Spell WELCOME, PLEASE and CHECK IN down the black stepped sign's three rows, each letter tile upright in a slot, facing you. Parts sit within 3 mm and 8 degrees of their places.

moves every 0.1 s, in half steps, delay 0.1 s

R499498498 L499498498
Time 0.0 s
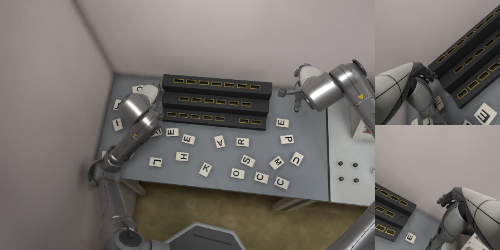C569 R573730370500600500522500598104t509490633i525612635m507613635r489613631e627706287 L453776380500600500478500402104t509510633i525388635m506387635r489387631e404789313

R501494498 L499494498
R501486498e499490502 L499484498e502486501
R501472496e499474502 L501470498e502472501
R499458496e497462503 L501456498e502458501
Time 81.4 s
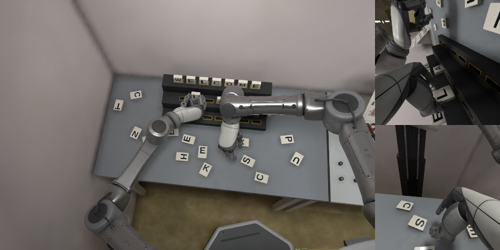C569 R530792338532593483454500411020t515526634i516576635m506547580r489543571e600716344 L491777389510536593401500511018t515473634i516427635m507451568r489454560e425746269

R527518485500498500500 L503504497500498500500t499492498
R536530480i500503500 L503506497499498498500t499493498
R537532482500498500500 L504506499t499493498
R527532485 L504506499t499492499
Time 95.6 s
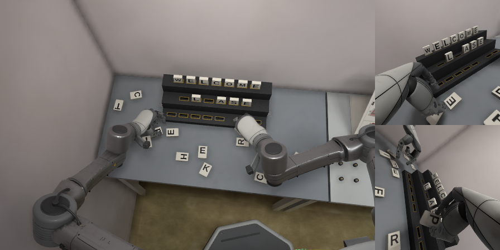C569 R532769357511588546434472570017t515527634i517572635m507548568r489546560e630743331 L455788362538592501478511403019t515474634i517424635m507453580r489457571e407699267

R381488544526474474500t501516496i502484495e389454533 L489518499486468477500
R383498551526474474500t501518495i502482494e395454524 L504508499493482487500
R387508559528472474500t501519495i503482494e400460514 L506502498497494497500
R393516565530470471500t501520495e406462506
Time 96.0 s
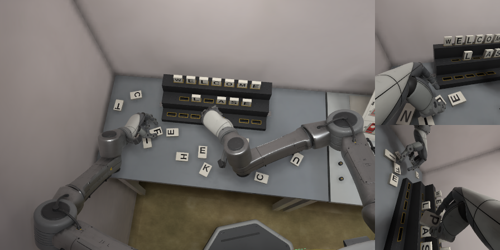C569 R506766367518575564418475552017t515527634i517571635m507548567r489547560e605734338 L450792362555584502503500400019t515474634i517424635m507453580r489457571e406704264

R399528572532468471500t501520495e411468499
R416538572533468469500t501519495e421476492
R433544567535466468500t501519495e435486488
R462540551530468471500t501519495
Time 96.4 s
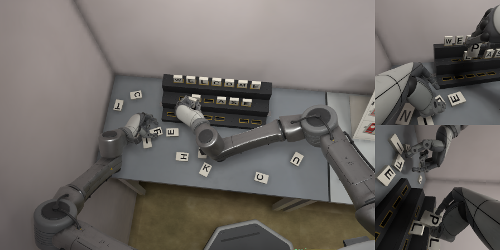C569 R484771382518553583405487529017t515527634i517571635m507548567r489547560e585727338 L450792362554584502503500400019t515474634i517424635m507453580r489457571e406703264

R486532533521476478500t501520495
R502518516512486489500t501520495
R505508505t501520495 L503496497
Rt501516496i502485496
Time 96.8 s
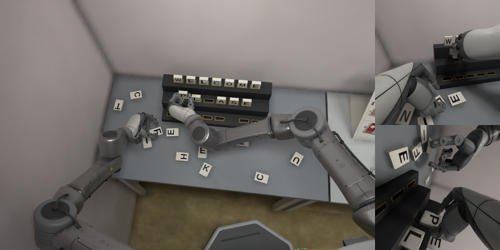C569 R478777390511536593401500512017t515527634i517571635m507548567r489547560e579726336 L450792362554584502503500400019t515474634i517424635m507453580r489457571e406703264

Rt500510498i500491498
Rt500508498i500493498
Rt500508498
R506498498t500508498 L506498498
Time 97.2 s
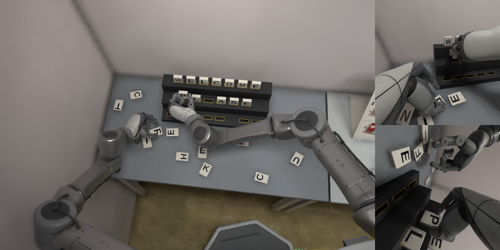C569 R478777390510536593401500511018t515526634i516572635m507548567r489547560e580726336 L450792362554584502503500400019t515474634i517424635m507453580r489457571e406703264

R508498500t500509498 L508496500
Rt500509498
Rt500509498
Rt500508498
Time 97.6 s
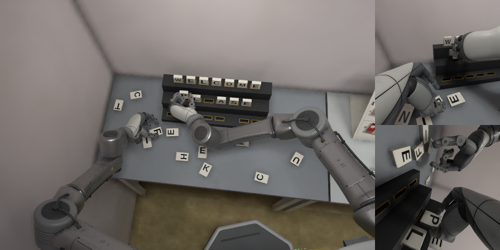C569 R479777391510536593401500511018t515526634i516572635m507548567r489547560e581726337 L451792362554584502503500400019t515474634i517424635m507453580r489457571e406703264

Rt499508498 L501498498
R501500498501500498500t499508498 L510504497t499504500i499497500
R497506495502500493500t499509499 L531516500i499496500
R495510495502500491500t499509499 L548526500
R497510497t499509499 L548532500i500498500
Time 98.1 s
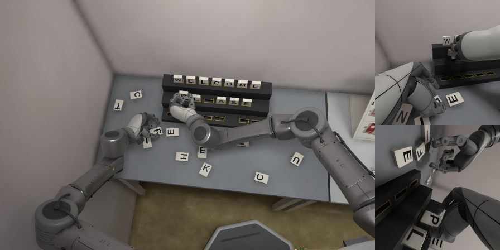C569 R478778390511535593401502511018t515526634i516572635m507548567r489547560e579726336 L453793362554584502503500400023t514476634i516422635m507453580r489457571e406705265

R501508496t499509498 L539532500500498500500
R503506497t499509498 L529530499
R504506499t499509498 L520526499
R502506499496500501500t499508498 L512522499
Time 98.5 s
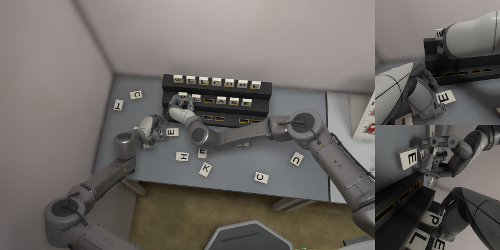C569 R478780390512534593401504511018t515526634i516572635m507548567r489547560e578727335 L461800363555584502503500400025t514478634i516420635m507453580r489457571e408712267

R502504499t499508498 L508516498
R502500499496500501500t499508498 L503508497
Rt499509498
R503498497t499509498
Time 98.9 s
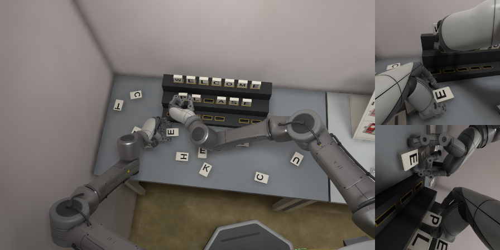C569 R478782390512536592401504511018t515526634i516572635m507548567r489547560e578728335 L463804363555584502503500400025t514478634i516420635m507453580r489457571e409716267

Rt499509498
Rt499509498
Rt499507499i501493499 Lt500499500i500501500
R504502499t500503500i501497500 L502498499t501496500i500505500
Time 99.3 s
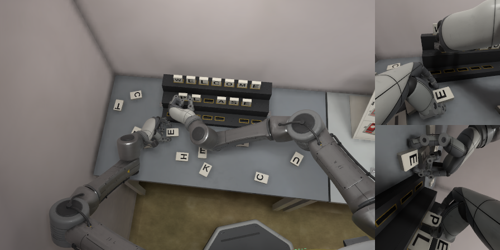C569 R478782390512537592401504511018t515526634i516572635m507548567r489547560e578728335 L463804363555584502504500400025t514478634i516420635m507453580r489457571e409716267

R504510499t500499500i500501500 L502500499t501495500
R501508498 Li500505500
R501502496 L501502498t501497500i500505500
R500496485 Lt501497500i500505500
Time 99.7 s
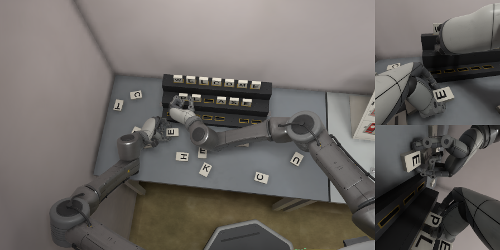C569 R478783390512537592401504511020t514525634i516573635m507548567r489547560e578729335 L463804363555584502503500400019t515474634i517425636m507453580r489457571e410716267

R499496473 L503500497t500501500i500501500
R504490462490492492500e505476513 Lt500494499i500507498m500500499r500500499
R511482454473480482500i500501500m500499503r500499502e525442531 L504498499t501487497i502514496m500500497r500500497
R535474435458470474500t500501500i500502500m500499506r500499505e550406547 L501496498t502480495i503520494
